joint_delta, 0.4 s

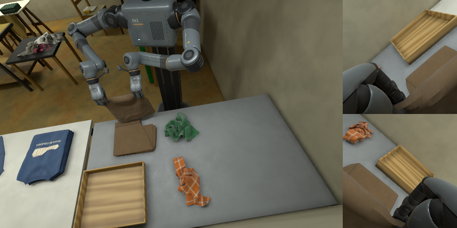R joints 4 78 -28 133 46 -52 36, 473 -251 275, -6 -2 -100, 93 37 -6, 2, tips 15 31 123, 24 49 125, 6 50 125, -13 49 121. L joints 72 29 -92 125 39 -102 129, 402 -57 277, -5 0 -100, -96 -29 5, 2, tips 17 -35 123, 24 -54 126, 6 -53 126, -13 -47 121. Torso joints 847. Base. Camera 982 339 999, -53 -19 -82, -18 98 -10

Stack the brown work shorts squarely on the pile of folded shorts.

R500509511508511495502498t506537483i498477488m500487493r500500500 L505504509508509494498498t505463482i498525488m500514493r500500500 T485 B500500500
